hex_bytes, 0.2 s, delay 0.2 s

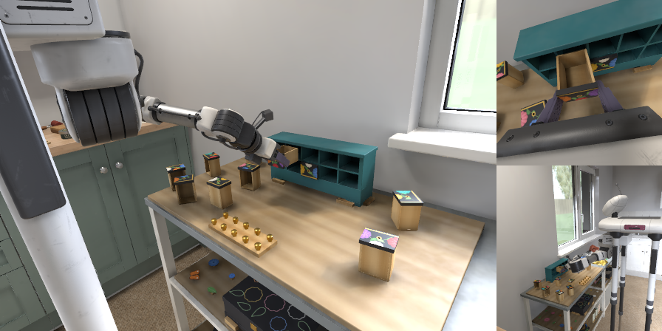R 61 294 783, 55 64 54, 69 1 -72, 59. Base. Camera 427, -3 36 93, 100 8 0

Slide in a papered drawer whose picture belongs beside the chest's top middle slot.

81F7FC825800800800999800800800
